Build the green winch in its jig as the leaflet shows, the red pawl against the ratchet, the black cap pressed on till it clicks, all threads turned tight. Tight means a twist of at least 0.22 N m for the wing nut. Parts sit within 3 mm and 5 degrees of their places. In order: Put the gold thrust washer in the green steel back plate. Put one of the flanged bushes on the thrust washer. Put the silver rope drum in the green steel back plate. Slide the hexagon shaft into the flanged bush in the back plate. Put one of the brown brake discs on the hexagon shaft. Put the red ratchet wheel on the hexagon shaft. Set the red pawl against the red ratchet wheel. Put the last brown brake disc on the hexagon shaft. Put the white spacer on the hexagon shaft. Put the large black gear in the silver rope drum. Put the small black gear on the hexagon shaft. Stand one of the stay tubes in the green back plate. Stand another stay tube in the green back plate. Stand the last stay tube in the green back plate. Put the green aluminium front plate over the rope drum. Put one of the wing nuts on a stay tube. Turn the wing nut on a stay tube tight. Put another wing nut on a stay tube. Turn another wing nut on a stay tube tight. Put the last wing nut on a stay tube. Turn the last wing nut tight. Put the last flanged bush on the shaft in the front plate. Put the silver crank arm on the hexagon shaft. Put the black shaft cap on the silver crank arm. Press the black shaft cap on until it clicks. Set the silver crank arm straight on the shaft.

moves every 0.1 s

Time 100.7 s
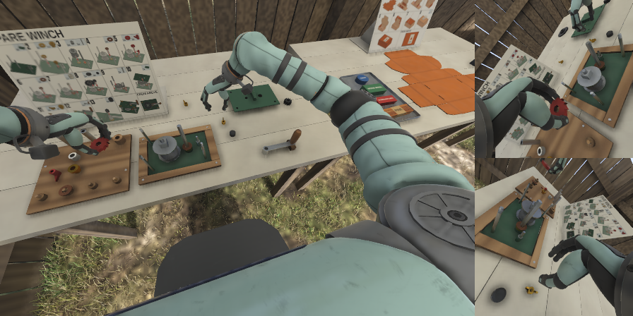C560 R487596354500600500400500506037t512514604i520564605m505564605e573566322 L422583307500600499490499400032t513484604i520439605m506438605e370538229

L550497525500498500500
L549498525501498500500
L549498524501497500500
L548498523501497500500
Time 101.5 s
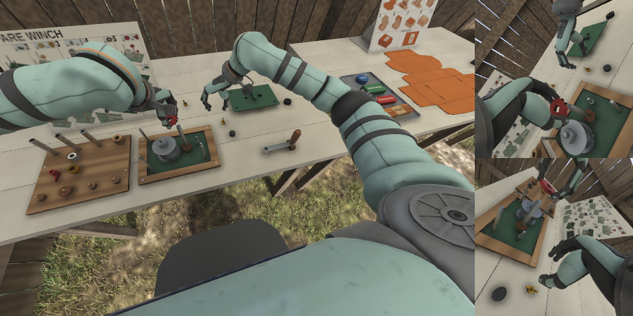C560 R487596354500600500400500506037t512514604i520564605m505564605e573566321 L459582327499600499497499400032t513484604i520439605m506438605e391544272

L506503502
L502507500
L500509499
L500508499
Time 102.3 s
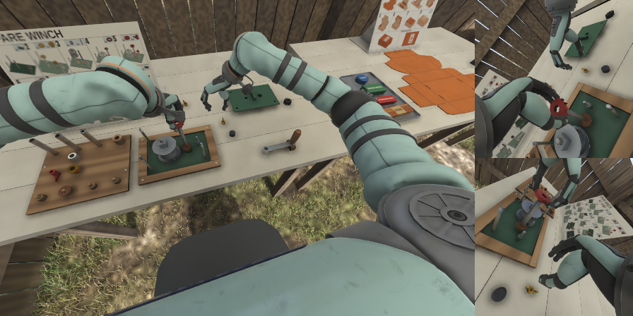C560 R487596354500600500400500506037t512514604i520564605m505564605e573566321 L461587328500600500498500400032t513484604i520439605m506438605e393547273

hold
hold
hold
hold
L499499498
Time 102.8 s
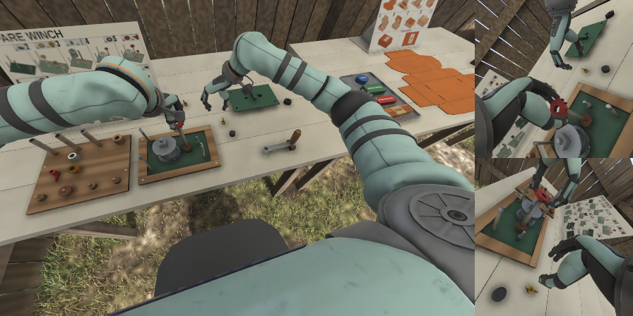C560 R487596354500600500400500506037t512514604i520564605m505564605e573566321 L461587328500600500498500400033t513484604i520439605m505438605e393547273

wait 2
L500498499
hold
L500498499500499500500
L501500500500495500500
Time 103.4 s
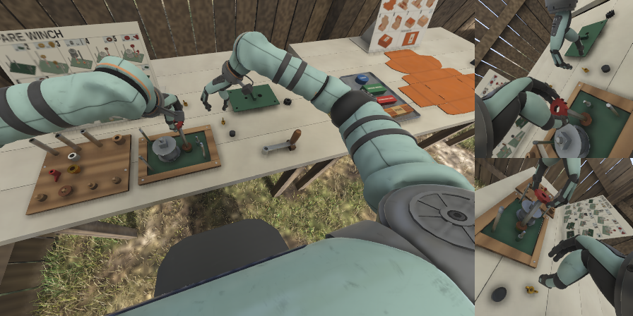C560 R487596354500600500400500506037t512514604i520564605m505564605e573566321 L461587328500600500498500400033t513484604i520439605m505438605e392547273

L502502500500492500500
L502502500
L501503499500498500500
L500504499
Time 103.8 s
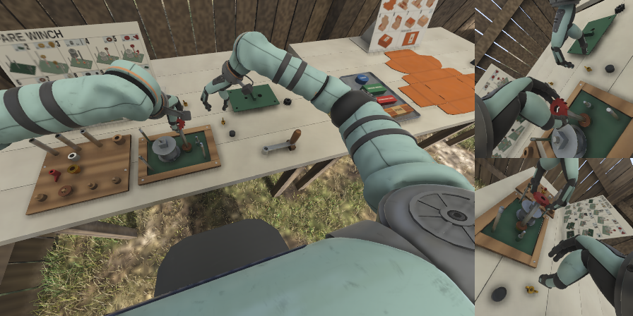C560 R487596354500600500400500506037t512514604i520564605m505564605e573566321 L461589328500600500506500400033t513484604i520439605m505438605e394547274

L500503499
L500501499
L500500498
Lt499493499
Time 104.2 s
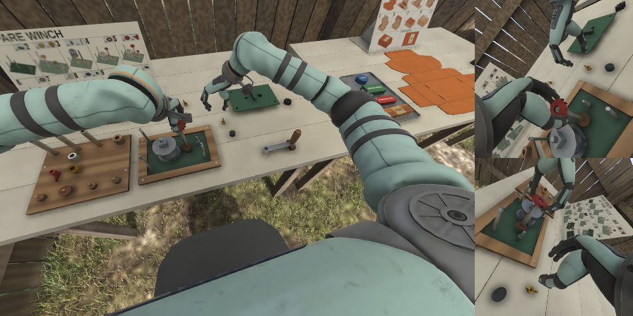C560 R487596354500600500400500506037t512514604i520564605m505564605e573566321 L461590328500600500506500400033t513484604i520439605m505438605e394548274

hold
L500498499
hold
L500499499500501500500
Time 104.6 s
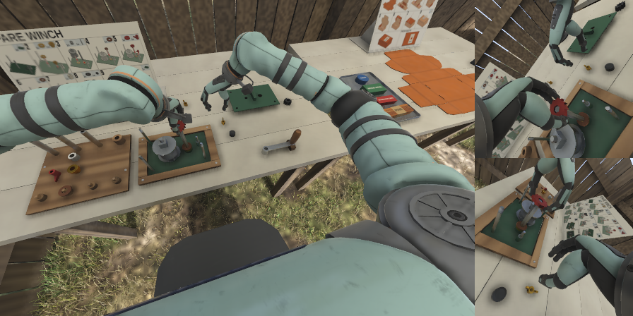C560 R487596354500600500400500506037t512514604i520564605m505564605e573566321 L461590328500600500506500400033t513484604i520439605m505438605e394548274

L501505499500505501500t500495499i500502500m500504499
L501512499500509503500t500496499i500501500m500503499
L501516498501508509500
L503518498501505514500t500496500
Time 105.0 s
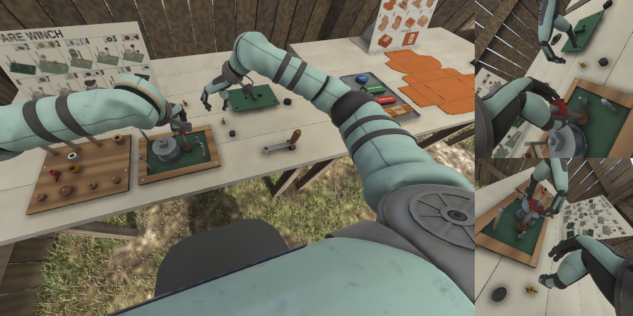C560 R487596354500600500400500506037t512514604i520564605m505564605e573566321 L462595328494600500496500400034t513485604i520439605m505438605e395551274

L504517499501502517500
L504516499501500517500
L503515498501500517500
L502516498501500516500
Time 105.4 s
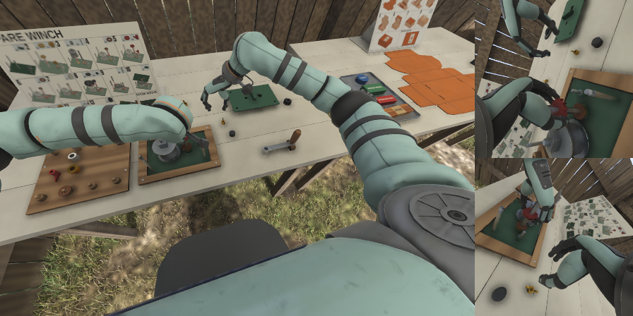C560 R487596354500600500400500506037t512514604i520564605m505564605e573566321 L462603328468595502495500400034t513485605i520439605m505438605e403552281

L502518498501500511500
L501519499500500506500
L500520499
L500518498
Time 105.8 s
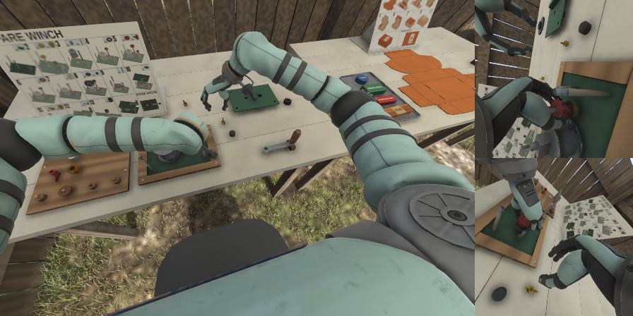C560 R487596354500600500400500506037t512514604i520564605m505564605e573566321 L462612328458591502495499400034t513485605i520439605m505438605e409556284

L499510498
hold
hold
hold
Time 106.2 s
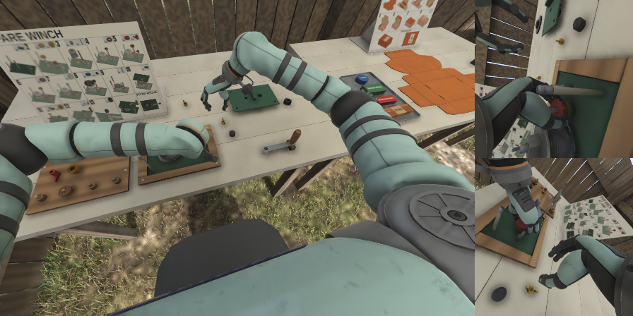C560 R487596354500600500400500506037t512514604i520564605m505564605e573566321 L462615328458591502495499400034t513485605i520439605m505438605e409558283

Lt500498500m500501500
L500498499t500501500i500501500m500501500
Li500499500m500499500
Lt500502500i500498500m500498500
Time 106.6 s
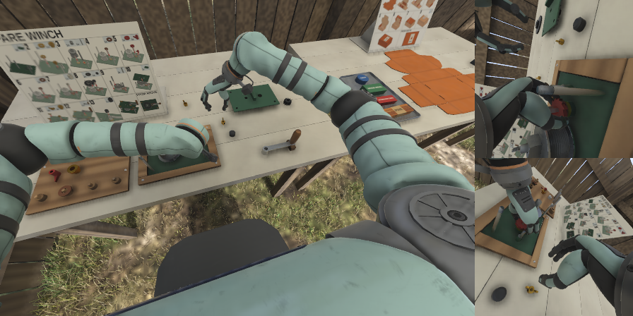C560 R487596354500600500400500506037t512514604i520564605m505564605e573566321 L462615328458591502495499400035t513486605i520439605m505438605e409558283

Lt500502500i500497500m500497500
Lt500503500i500496500m500497500
Lt500508500i500491500m500492500
Lt500506500i500491500m500492500
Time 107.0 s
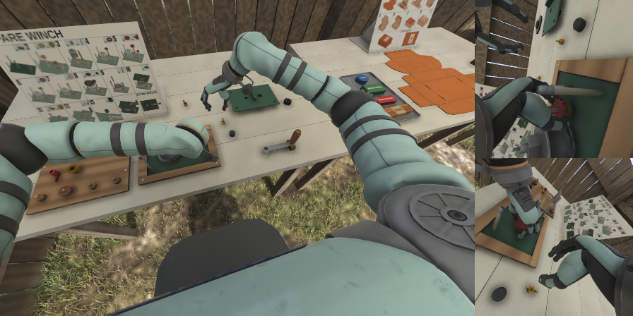C560 R487596354500600500400500506037t512514604i520564605m505564605e573566321 L462615328458591502495499400044t513490605i520433606m505433605e409558283

Li500494500
hold
hold
hold
L500491499
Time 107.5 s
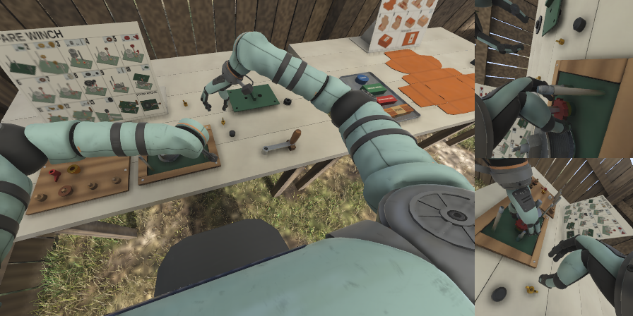C560 R487596354500600500400500506037t512514604i520564605m505564605e573566321 L462615328458591502495499400054t513494605i520428606m505427605e409558283

L500477499
L499464499501499498500
L499457499500497494500
L498454499500496489500
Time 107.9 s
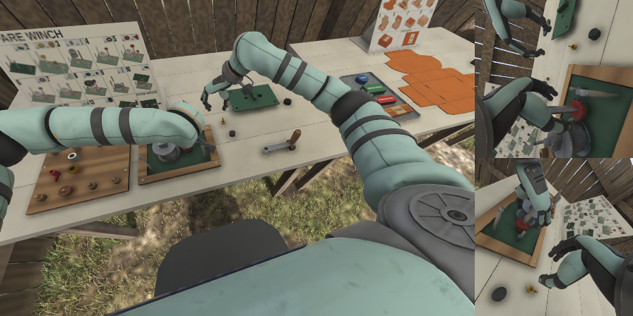C560 R487596354500600500400500506037t512514604i520564605m505564605e573566321 L462601328462593501496500400054t513494605i520428606m505427605e407550283

L498454499500495487500
L498460499500495487500
L498468499500496489500
L497478499500497493500
